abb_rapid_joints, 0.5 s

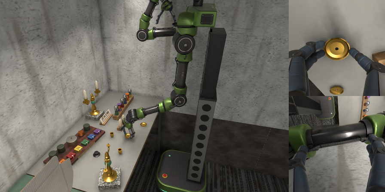R joints -3 75 131 -2 114 1, 270 -208 1615, 0 0 -100, 100 0 0, 126, tips 0 -75 146, 12 74 147, -12 74 147. L joints 17 -6 78 37 -47 117, 445 284 829, 0 0 -100, 90 -43 0, 51, tips 0 35 145, 12 -33 147, -12 -33 147. Torso joints 830. Base. Camera -22 1383 1854, 25 -83 -49, -96 -28 -1
T_ROB_R: MoveAbsJ [-2.8,75.5,130.6,-1.9,114.0,1.4], vmax, fine, tool0;
T_ROB_R: g_MoveTo 126.1;
T_ROB_R: Set_thumb [0.0,-74.8,145.6];
T_ROB_R: Set_index [11.5,73.6,146.7];
T_ROB_R: Set_middle [-11.5,73.6,146.7];
T_ROB_L: MoveAbsJ [17.2,-5.9,78.0,36.7,-46.8,117.4], vmax, fine, tool0;
T_ROB_L: g_MoveTo 51.4;
T_ROB_L: Set_thumb [0.0,35.2,145.2];
T_ROB_L: Set_index [11.5,-33.5,146.7];
T_ROB_L: Set_middle [-11.5,-33.1,146.8];
Set_torso [829.8];
Set_base [0.0,0.0,0.0];

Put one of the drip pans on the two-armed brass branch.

T_ROB_R: MoveAbsJ [-2.8,75.4,130.6,-1.9,114.1,1.3], vmax, fine, tool0;
T_ROB_L: MoveAbsJ [33.3,-13.5,99.1,37.4,-60.1,106.2], vmax, fine, tool0;
T_ROB_L: g_MoveTo 36.2;
T_ROB_L: Set_thumb [0.0,30.3,144.5];
T_ROB_L: Set_index [11.5,-28.4,145.7];
T_ROB_L: Set_middle [-11.5,-29.3,146.4];
Set_base [-0.1,-0.1,0.0];
